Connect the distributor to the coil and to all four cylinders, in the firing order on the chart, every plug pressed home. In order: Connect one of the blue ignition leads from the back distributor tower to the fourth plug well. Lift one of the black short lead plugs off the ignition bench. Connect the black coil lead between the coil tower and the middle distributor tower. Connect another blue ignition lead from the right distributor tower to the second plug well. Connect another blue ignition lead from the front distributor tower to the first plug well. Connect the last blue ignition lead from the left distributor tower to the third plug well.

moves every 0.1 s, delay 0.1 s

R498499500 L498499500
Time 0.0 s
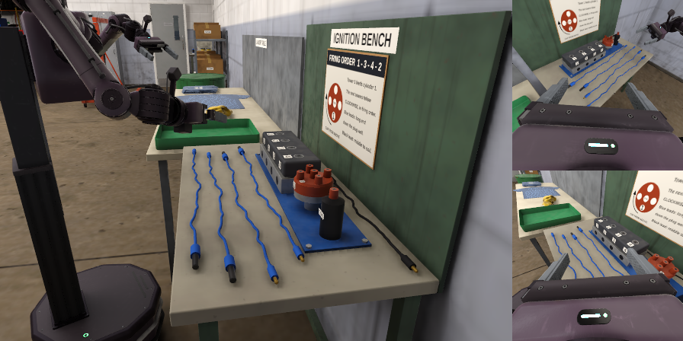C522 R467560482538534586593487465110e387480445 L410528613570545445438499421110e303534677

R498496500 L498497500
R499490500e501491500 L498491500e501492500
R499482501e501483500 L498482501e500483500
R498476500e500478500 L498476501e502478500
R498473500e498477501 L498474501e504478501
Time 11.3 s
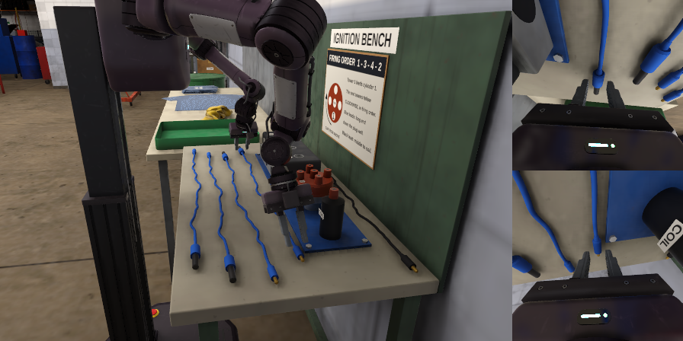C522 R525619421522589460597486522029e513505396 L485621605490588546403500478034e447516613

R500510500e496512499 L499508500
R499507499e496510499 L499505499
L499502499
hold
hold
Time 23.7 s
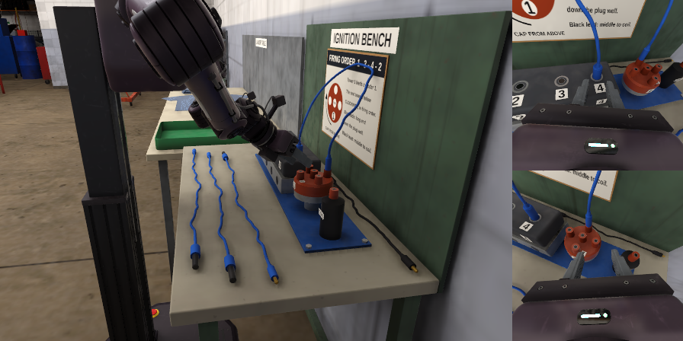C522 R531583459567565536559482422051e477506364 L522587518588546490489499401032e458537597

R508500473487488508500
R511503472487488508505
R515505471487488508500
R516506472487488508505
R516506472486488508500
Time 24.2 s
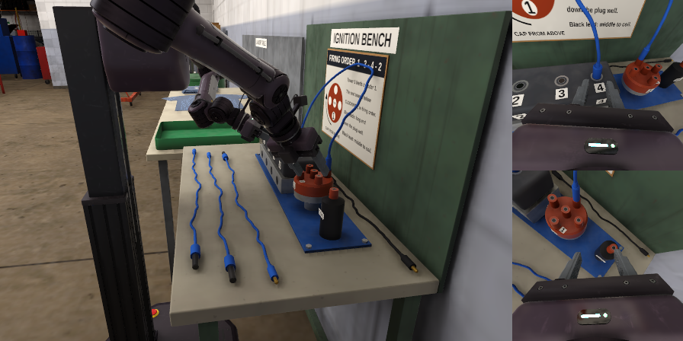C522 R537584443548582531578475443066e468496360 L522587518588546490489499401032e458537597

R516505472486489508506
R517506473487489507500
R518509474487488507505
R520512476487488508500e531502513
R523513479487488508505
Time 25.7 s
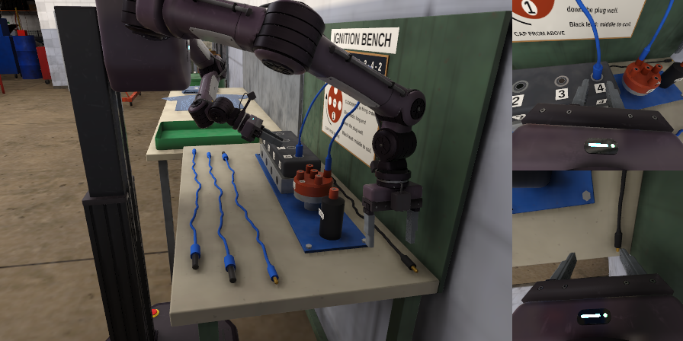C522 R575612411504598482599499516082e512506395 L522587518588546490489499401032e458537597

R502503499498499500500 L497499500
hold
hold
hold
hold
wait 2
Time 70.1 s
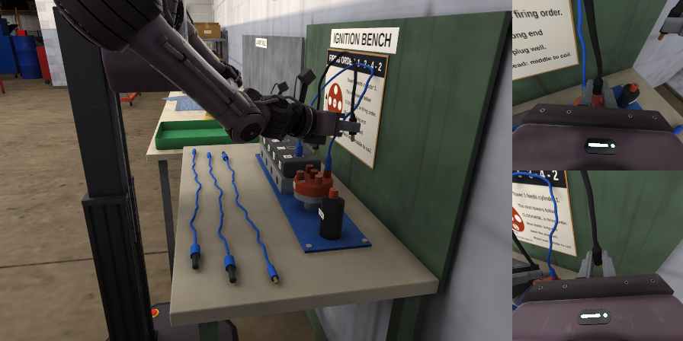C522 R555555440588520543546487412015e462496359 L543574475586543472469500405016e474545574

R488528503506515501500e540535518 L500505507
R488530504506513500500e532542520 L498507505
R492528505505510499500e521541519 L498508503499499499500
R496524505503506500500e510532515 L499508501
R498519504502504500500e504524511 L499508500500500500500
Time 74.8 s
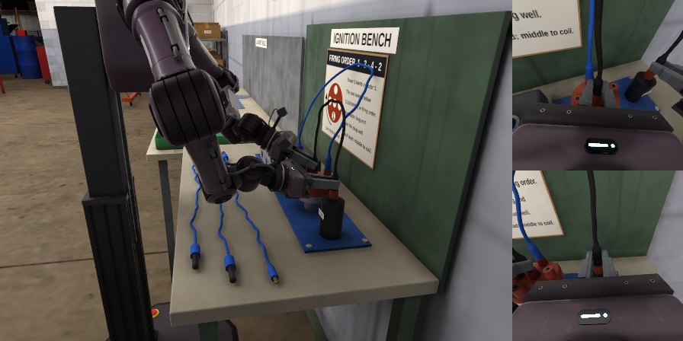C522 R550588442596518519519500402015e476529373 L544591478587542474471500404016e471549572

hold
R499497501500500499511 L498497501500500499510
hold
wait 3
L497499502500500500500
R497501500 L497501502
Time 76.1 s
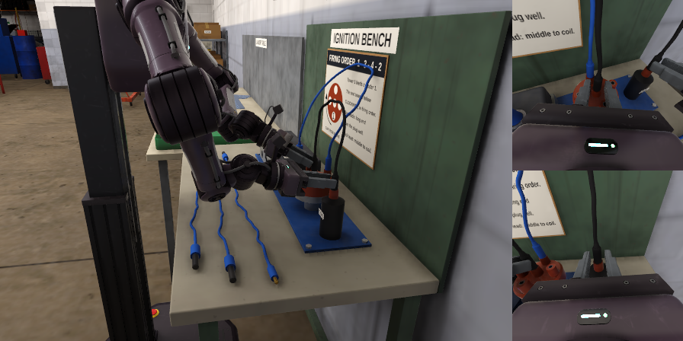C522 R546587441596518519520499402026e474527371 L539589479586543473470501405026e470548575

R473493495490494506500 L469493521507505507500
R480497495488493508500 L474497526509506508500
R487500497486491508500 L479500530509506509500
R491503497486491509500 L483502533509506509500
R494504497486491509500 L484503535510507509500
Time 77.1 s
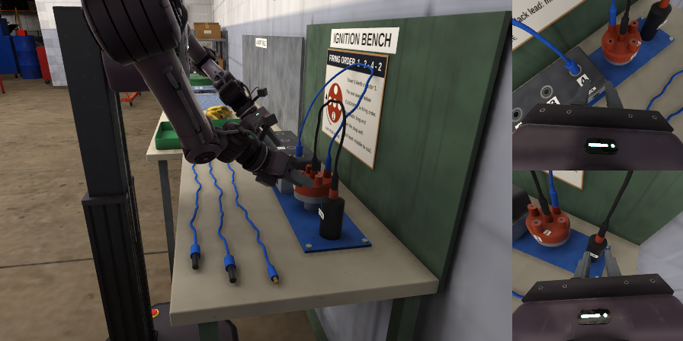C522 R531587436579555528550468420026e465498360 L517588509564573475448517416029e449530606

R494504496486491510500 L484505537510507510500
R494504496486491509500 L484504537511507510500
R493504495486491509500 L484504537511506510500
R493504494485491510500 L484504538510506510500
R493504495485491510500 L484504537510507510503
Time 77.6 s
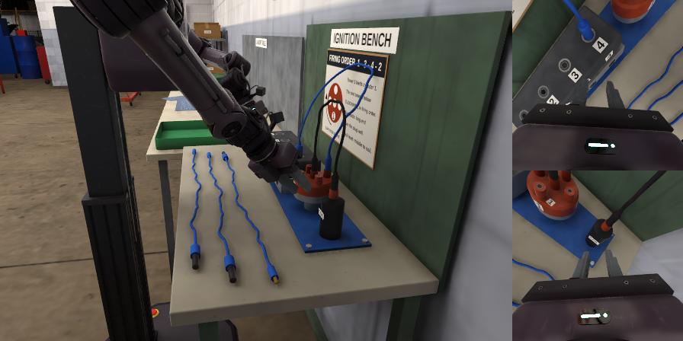C522 R528590433561576521570459442029e461491359 L508590531545588485433523429033e445522611

R494505495486491509500 L485504537510507510500
R496508494486491509500 L486507537510506510500
R497510494485492510500 L488509538510506510500
R500512494485492510500 L489511538510507510500
R502513494486491509500 L491513539510507510500
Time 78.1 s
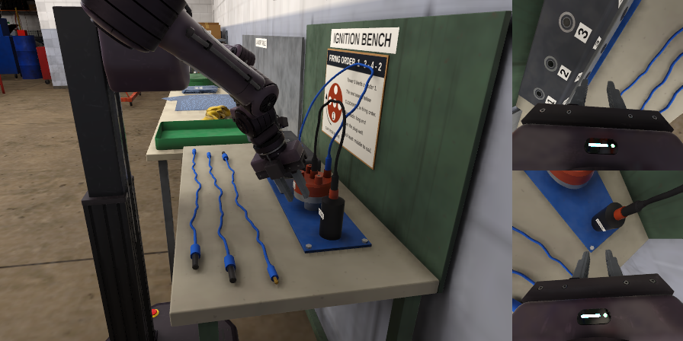C522 R526593430544589507585460466029e467497360 L501594552527596498421521443036e442515615

R502514495486491509500 L491514539510507509500
R502514495485491510500e535525519 L491514539510507509500
R502514495485491510500e536523523 L491514540511506509500
R503515495485492509500 L492513540511506509500
R503515494485492509500 L491513539510507510500e507498499
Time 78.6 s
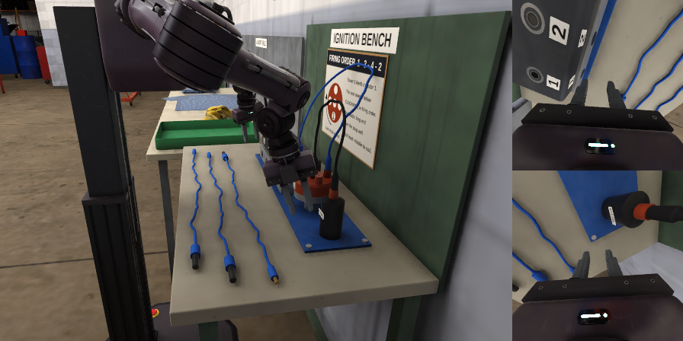C522 R528601427528595488595471492029e484510368 L496601573510598515411516458036e441513615

R502514494485491510500e533511528 L491513538510507510500e509496500
R502514495486491510500e537501531 L492513538510507509500e509497499
R504513495486492509500e539492534 L492512538510506509500e510499499
R504511494487492508500e535489534 L493510535509506508500e509500498
R503508495489493506500e527491530 L494509530508505506500
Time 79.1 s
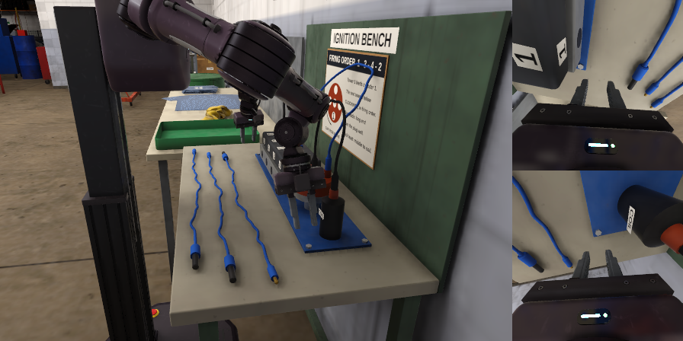C522 R530609424515593466599489513029e502513384 L492609595496594533404505472036e445512615

R501506496492496504500e520493525 L494506521506504504500
R500503497495498503500e513494516 L495503512504502503500
R499501498498499502500 L498501505
hold
L499499499
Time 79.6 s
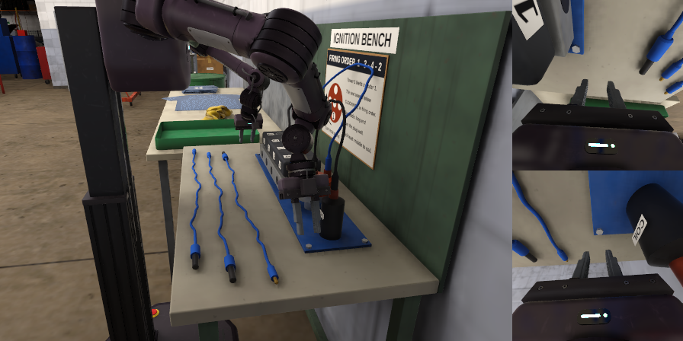C522 R532612422511589455598500522029e512510395 L491612606490590542402500478036e446513614

hold
hold
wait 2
R499500498 L500500498
hold
R499500498
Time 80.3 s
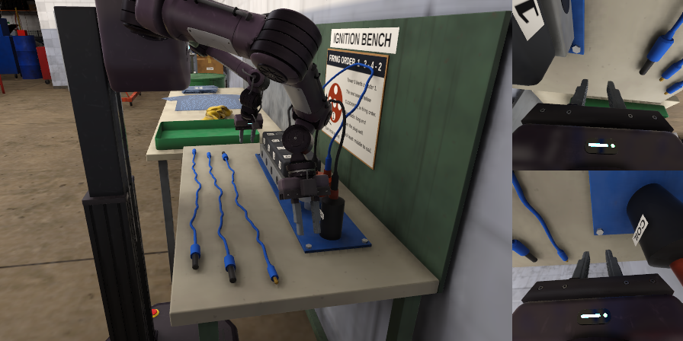C522 R532612422510589455598500522029e511510395 L491613606491590542402500478036e446513614

hold
hold
hold
B493496500
B480488499
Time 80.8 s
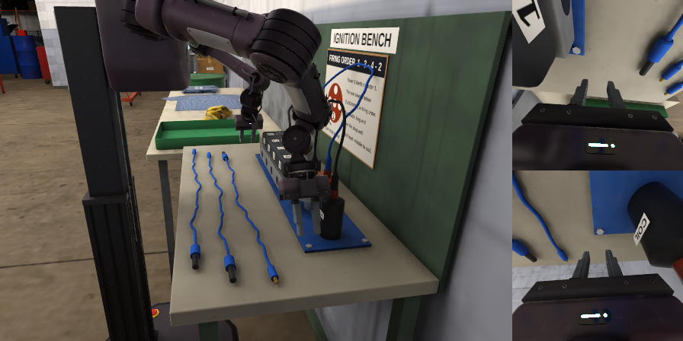C522 R532612422510589455598500522029e511510394 L491613605491590542402500478036e446513614

L497498497 B468480499
B460475499
L496496495501501500500 B457474499
B461477499
B472483499
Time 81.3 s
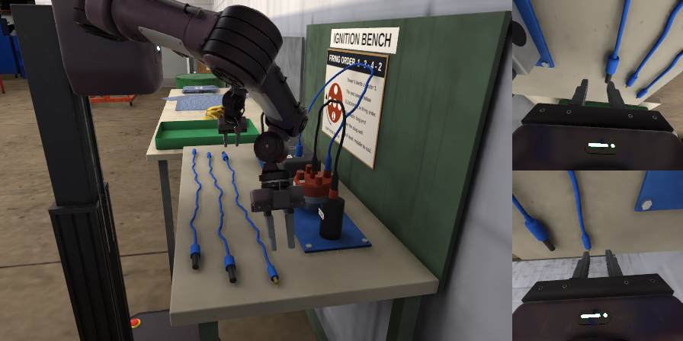C522 R513612405510589455598499521029e495510380 L473612589491590543402500479036e431513601

B487492500
hold
hold
hold
hold
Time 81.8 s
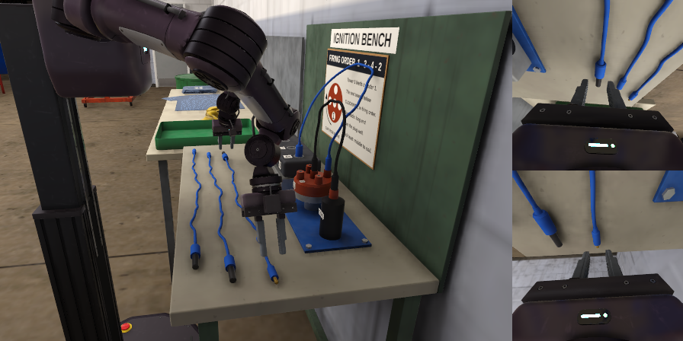C522 R510613403510589455598500521029e489510375 L470613586490590542402499479036e426513595

hold
hold
hold
hold
R501500501
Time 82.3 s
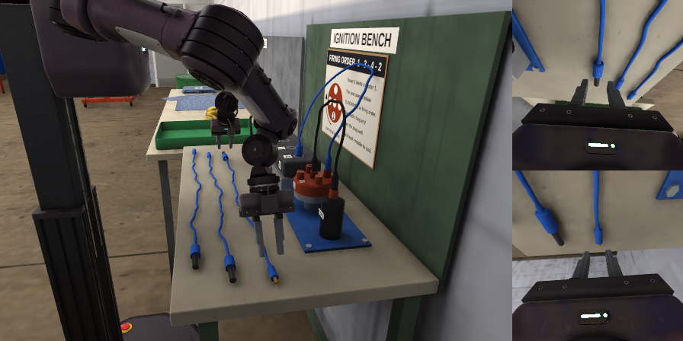C522 R509612402510589455598500521029e489510375 L469613586491590543402500479036e425513595

hold
R498502499 L498502499
R499506499e504499506 L498508499
R501512500e507499512 L498515500
R503517501499499500500 L499520501500499500500
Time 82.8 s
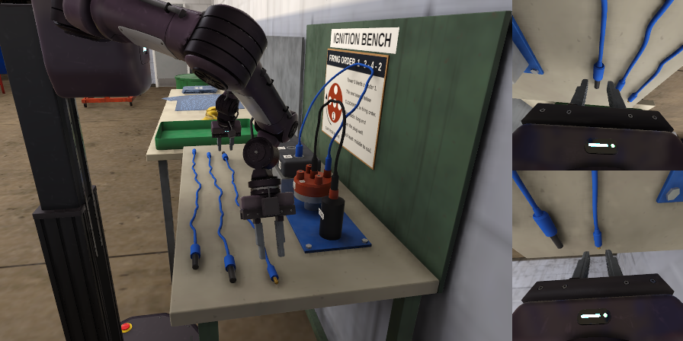C522 R510615402510589455598500521029e490510376 L469616586490590542402500479036e426514595

R501520501 L500520501
R499519501 L499516499
R499514500 L499510498
R499509499 L499506499
R499505499 L498503500
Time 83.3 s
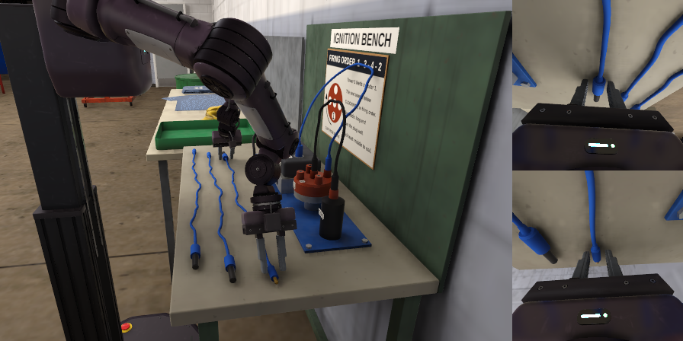C522 R511624403510588454598500522029e491514381 L470624586490590542402499478036e428518593

L499501499
hold
R499499499501500500471 L500499499500500499465
hold
R499500499500500500500
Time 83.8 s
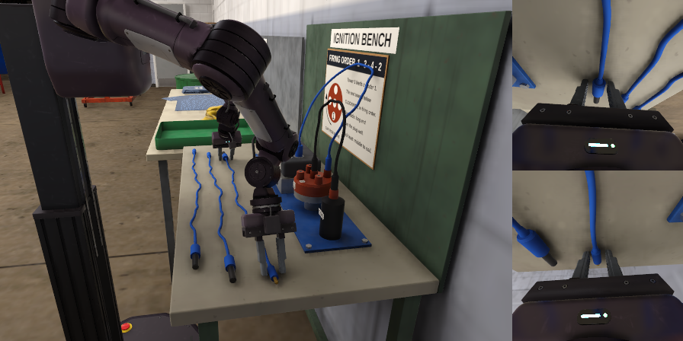C522 R511625403510588455598500522029e491514381 L470625586491590542402500478036e428518593

hold
hold
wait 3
R499498500501501499500 L499498499
R499495500502502499500 L499495499499498498500
R500489501505504497500 L500489499497496495500
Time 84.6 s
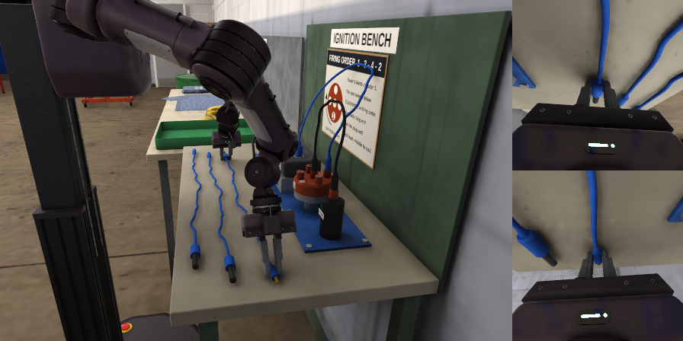C522 R511625403510589455598499521015e491514380 L470625586491590542402500478022e427518593

R499485501508506496500 L500484499495494493500
R499481502511508495500 L501480497493492490500
R500478503512509493500 L502477497492490488500
R501478505513510492500 L505477497492490487500
R502480506514510493500 L507479497492490487500
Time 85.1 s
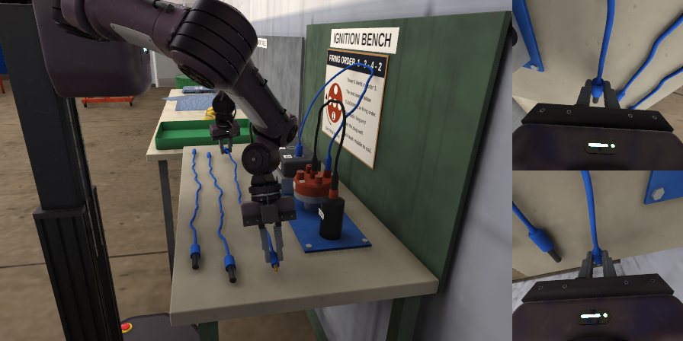C522 R511616404514594468599488508015e485508368 L471616585500595532407512465022e417510597

R503482507514510493500 L508481497491490487500
R504483508514510492500 L508481497491490487500
R503483509514510492500 L508481498491489487500
R503483509514510493500 L508481498491489487500
R503482508513510493500 L508481497491490487500
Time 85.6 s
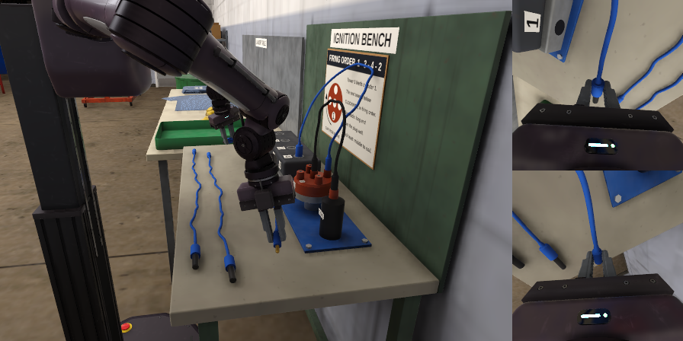C522 R513606409524597489596475484015e473502355 L475606584519597518421526444022e404499600

R503482508513510492500 L509481497492490487500
R503482508514510492500 L509480498492489487500
R503483508514510493500 L508480498491489487500
R504482508514510493500 L508481498491490486500
R504482508514510492500 L508481498492490486500
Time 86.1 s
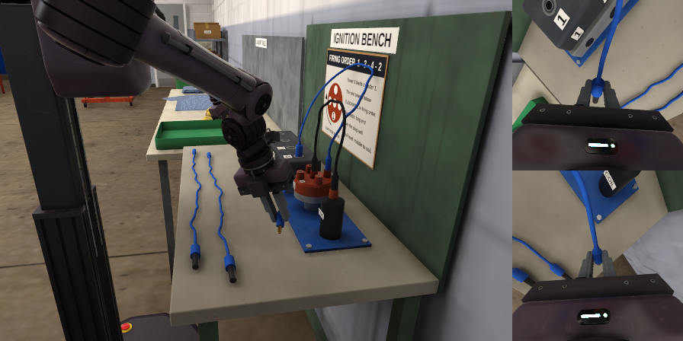C522 R515597413535593506587470461015e459499346 L480596583537592509440532427022e393490598

R504483509514510492500 L509482498492490487500
R504484509514510492500 L510483498491490487500
R505487510514510492500 L511486498491489487500
R505489511514510492500 L511488497492489487500
R505490512514510492500 L511490497492490487500
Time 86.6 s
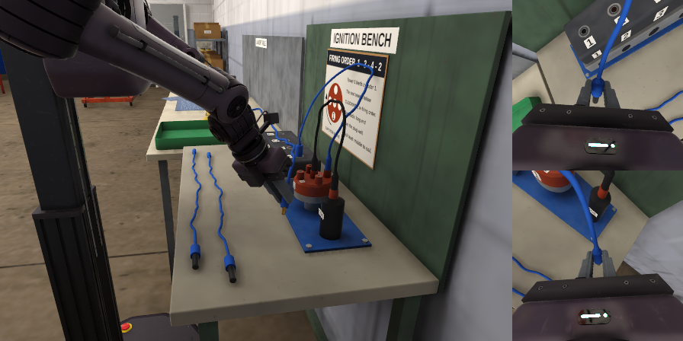C522 R518588418551583521573471438015e448497342 L485587582558582504464530412022e386484596

R505491512513510493500 L511490497492490487500
R505491513513509492500 L511490497491489486500
R505491513514509492500 L512491497491489486500
R505491512514510492500 L511491497492490487500
R505491512514510492500 L511491497492490487500
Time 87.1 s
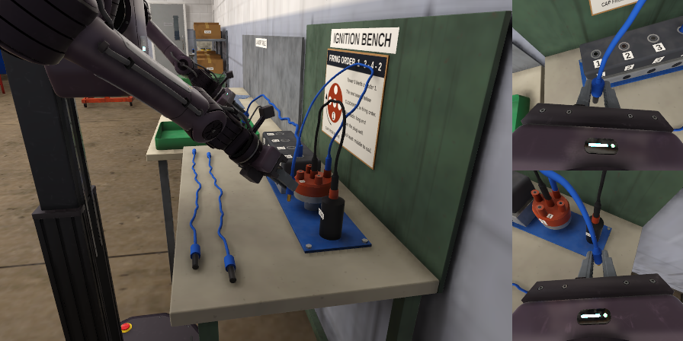C522 R521583426568567530554482418015e447498342 L493581581577564506492519402022e387485596

R506491512513510492500 L512491496492490487500
R506491514512510493500 L513491494492490488500
R506493521511508494500e530519516 L514493489494492490500
R506496529508506495500 L516495483496494493500
R508497538505504497500 L520498477497496496500
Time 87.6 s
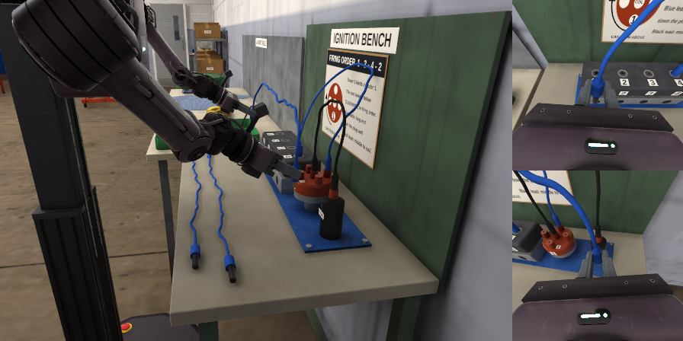C522 R525579434581550531537497407015e458506346 L500577577587547513513504401022e393491598

R508500544 L523500472498498497500
R510501546 L525501471
R513501545 L526502473
R518501538 L529501480e529518498
R523502529 L531502488
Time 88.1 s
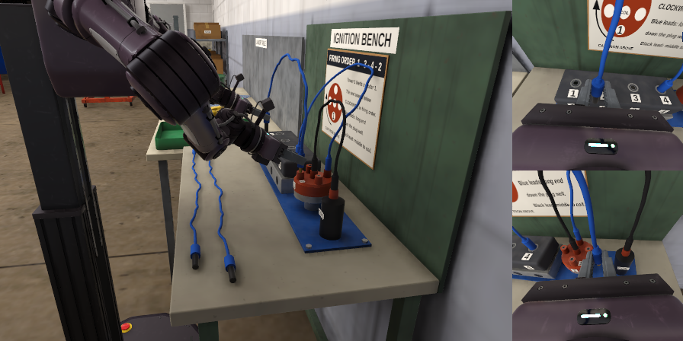C522 R531579458583546530533500406015e476519363 L514577564589543515517500401022e406504599

R525502519 L530501496
R522502511 L525501500
R514501505e505500507 L516500501
R507500502 L508500500
R502499501
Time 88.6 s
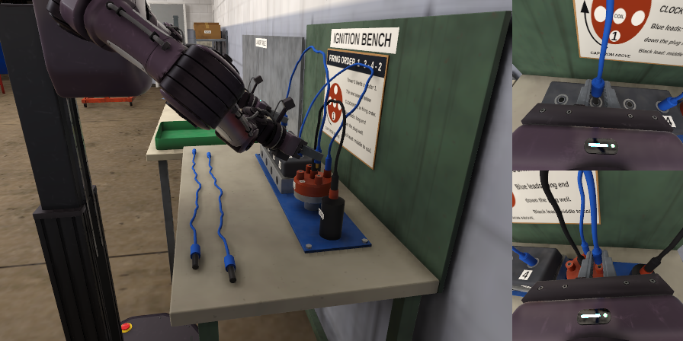C522 R543581468583547530533500406015e482522371 L528578561589544515517500401022e417509598

hold
R499499499
hold
R499500499500500499500
R499505498501500498500 L499501498
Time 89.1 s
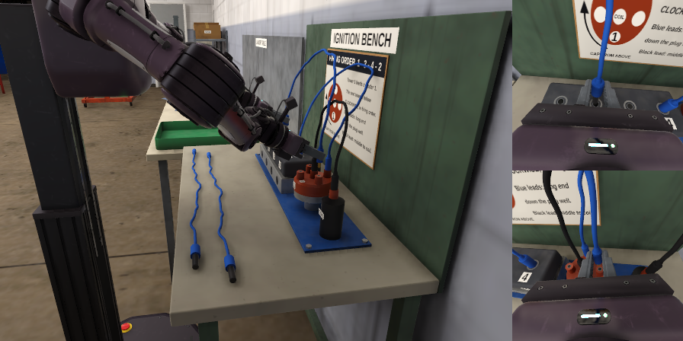C522 R544581469583546530533500406015e482522371 L530579561589544515517500401022e417510597

R499509498501500498500 L499504497499500499500
R499509498500500498500 L499505498
R499507499 L499505499
R499506500 L498505499
R498505500 L498504499
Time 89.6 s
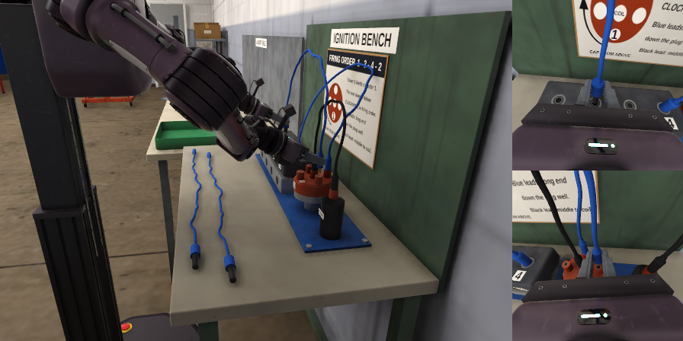C522 R545585469585544530533500406015e483523374 L530581561589543515517499401022e419511597

R499505499 L499505499
R499505498 L499507499
R499506499 L499511499
R499507499 L499515499
R499510499 L499517499
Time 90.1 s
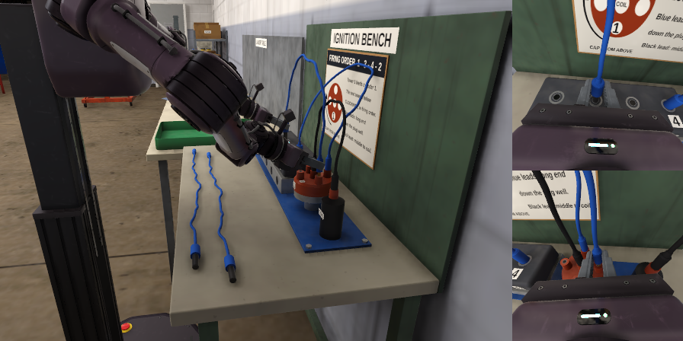C522 R545587469585544530534500406015e483525375 L530584561589543515517499401022e420513596

R499512499 L499519499
R499513499 L499520499
R500515499 L499524499
R500516499 L500522499
R500515499 L500518499
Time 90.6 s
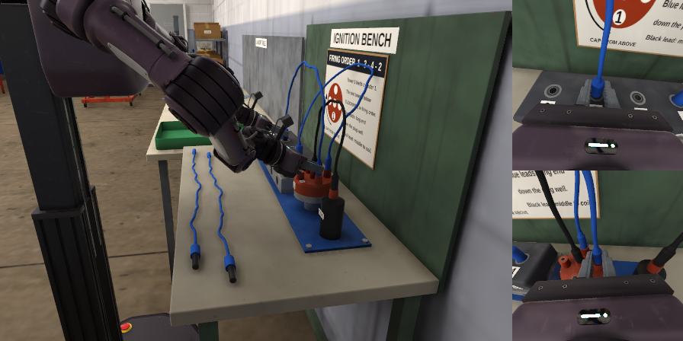C522 R544590469586542530533500406015e483527377 L530592561590541515517499401022e423518594

L499514499
R499513499 L499513499
R499508499 L499509499
R499503499 L499503499
R499501499 L499500499
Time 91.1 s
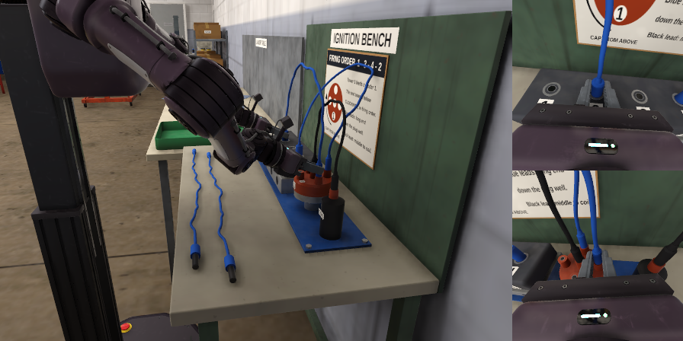C522 R544591469586541530533500406015e483527377 L530593561590541515517499402022e423519594

R499498499 L499498499
hold
hold
hold
hold
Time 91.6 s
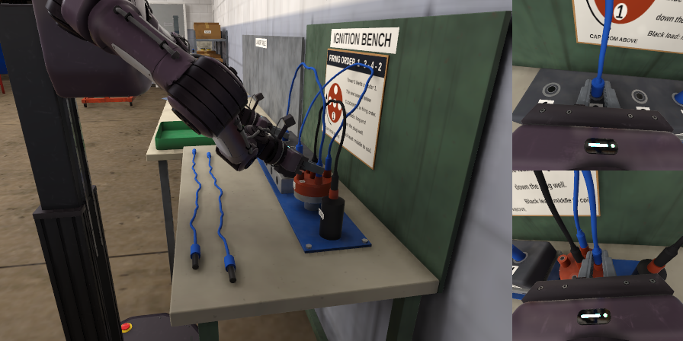C522 R545591469585544530534500406015e483526376 L530593561589543515517499401022e422517594

hold
R499498498501500500511 L498497499500500500510
hold
hold
hold
hold
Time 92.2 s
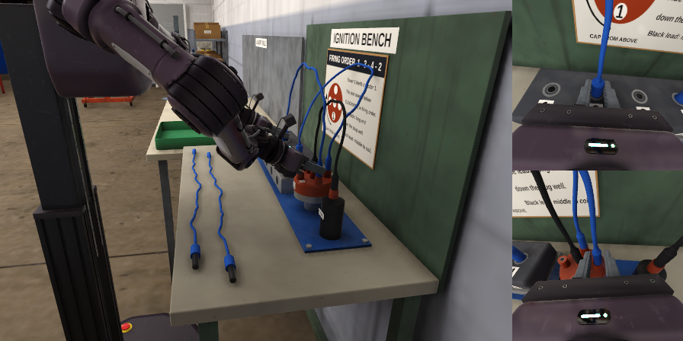C522 R545590469584544530534501406026e482526375 L530593561589543515517499401022e422517594

hold
R498500500 L498501499
R496499499 L497500499
R490497496499500500500 L490497497
R482494492498499501500 L481494496501501501500
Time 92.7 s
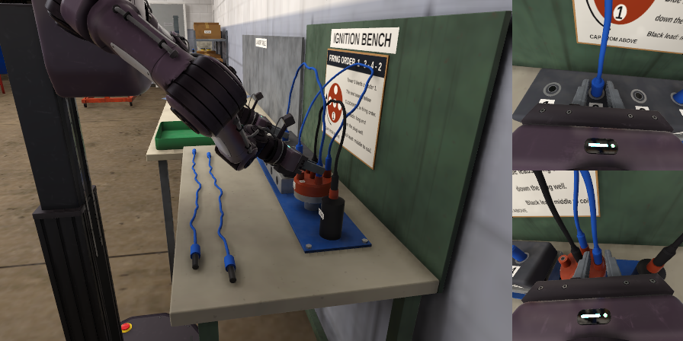C522 R544590469584544530534501406026e482526375 L529592561589543515517499401032e422517595

R475492489497497502500 L474492495503503504500
R471491485494495503500 L469491494504505506500
R472494482491494504503e491482478 L470492494506507508500
R478497480489492506500 L474496496507509510500
R484500479488491507500 L479499499508511512500
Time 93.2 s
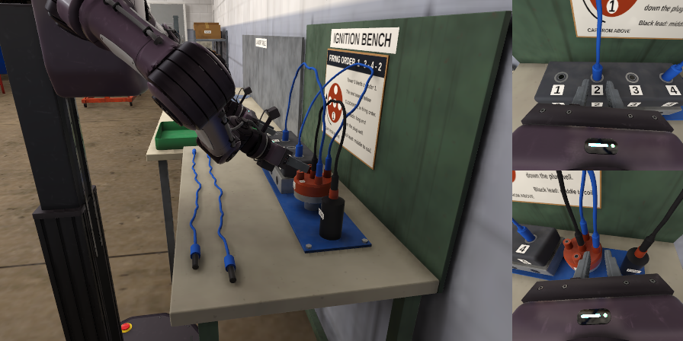C522 R531586462580551531540493409026e479520366 L516588559586550511509506401032e413509598

R487503477488490507500 L483501501509511513500
R489504475487490508500 L484502501509511513500
R490504474487490508500 L485502501508511512500
R490504475487490508503 L485503502508511512500
R490505475487490508500 L485502502509510513500
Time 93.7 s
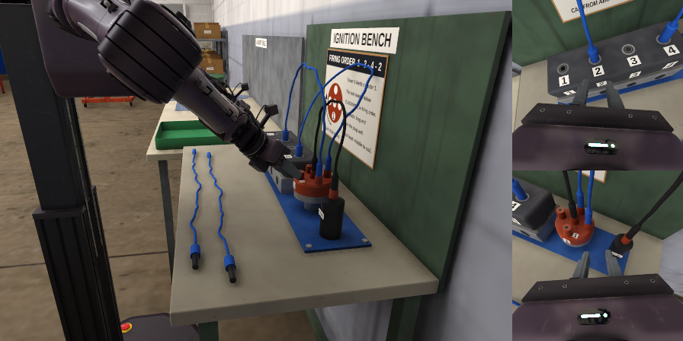C522 R524588450566569531558479421029e470509354 L506589559574567504485522404032e404500599

R490505475487490507500 L484502502509510513497
R490504474487491507500 L484502502508511513500
R490504474486491508500 L484503502508511513500
R490504474486490508500 L484502503509511513500
R490504473487490508503 L484502503509511513500
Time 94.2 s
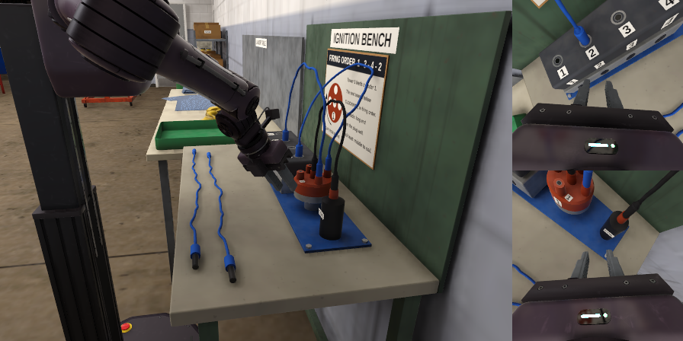C522 R519590436550584522574471440032e466503350 L498591561557582503460531414029e403498600

R490504473487490508500 L484502502509510513500
R489504474487491507500 L483504502509510512500
R488506473487491507500 L481506503509511512500
R486509472487490508500 L479509503509511513500
R484512472486490508500 L477512502509510513500
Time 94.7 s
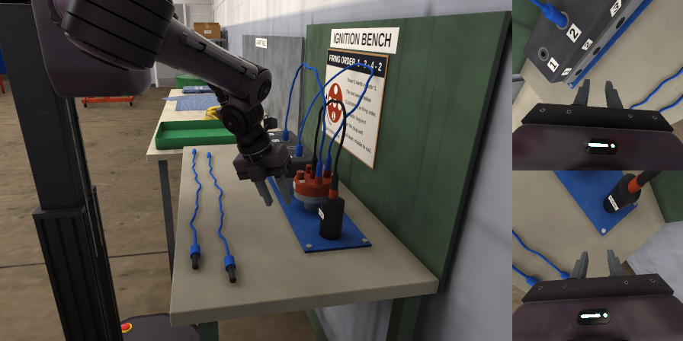C522 R514592423536593510587470460035e465500349 L490592562539592508438532428029e408499600

R483514472486490507500 L476514502509510513500
R483515472487490507500 L475515503508511513500e518505498
R482515471487491507500e506501505 L474515503508511513500
R482515471487491507500e508500506 L474514503509510512500
R483514471487490507500 L474515502509510512500
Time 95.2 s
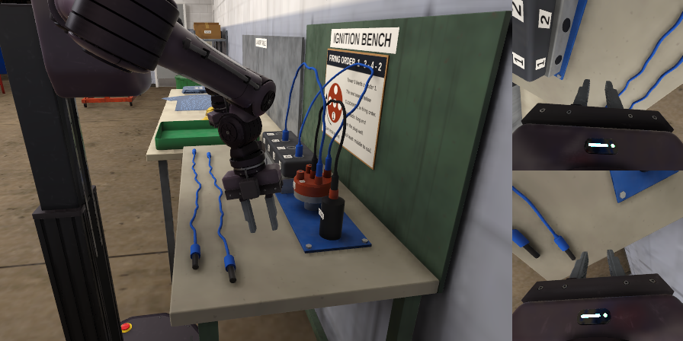C522 R504601405521597489597478487035e466501350 L476601564516597519416524451029e416502599

R483514471487490508500 L475515502509511513500
R482514472487491508500 L475514503509510513500
R483514472487491507500 L475514503509510512500
R484513474488491506500 L478513502508509511500e523511492
R487510479490493505500 L481510502506508509500e523505491
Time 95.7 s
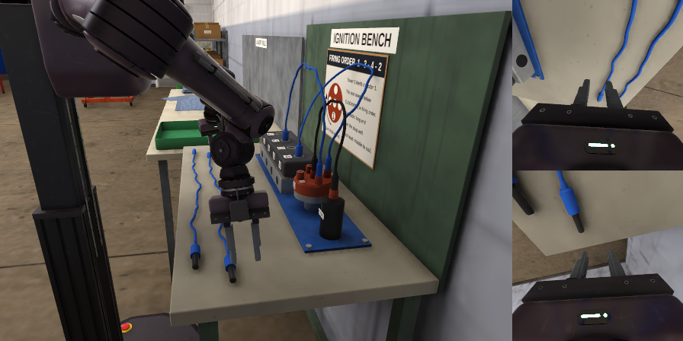C522 R495609390511594468599492509035e469503352 L462609566499594534405509472029e426509596

R490507484493495504500 L486506502505506507500e520502493
R494504490496497502500 L491504501503503504500e515499495
R496501495498498501500 L495502501501501502500
hold
hold
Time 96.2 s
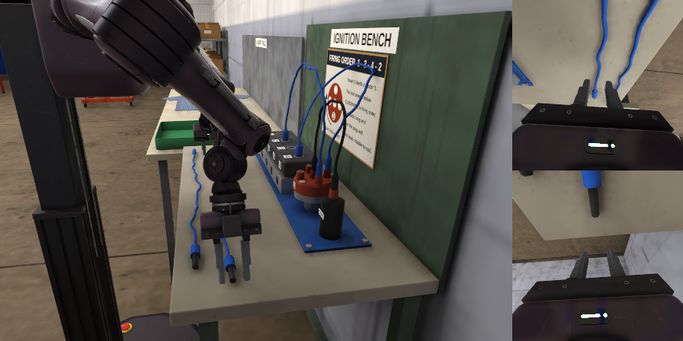C522 R491613382508590458598499519035e470505354 L456612567492591541402500481029e434510593

hold
hold
hold
B500504500
B500515500
B500530500
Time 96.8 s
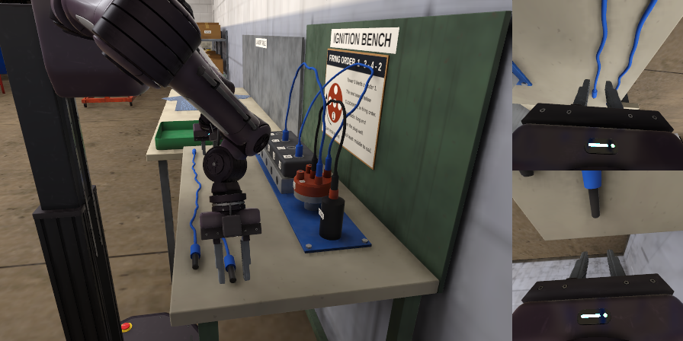C522 R491613383508591458598499519035e470505354 L456612567492591542402500481029e434510594

L498501504500501500500 B501542500
R498497507499500500500 B501547500
L499502504 B501545500
B500537500
B500523499
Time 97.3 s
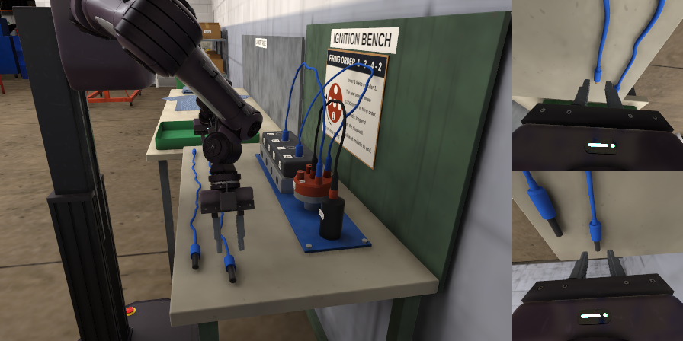C522 R488612405508590458598500519035e468505376 L452613590492591541402500482029e431510615

hold
hold
hold
hold
hold
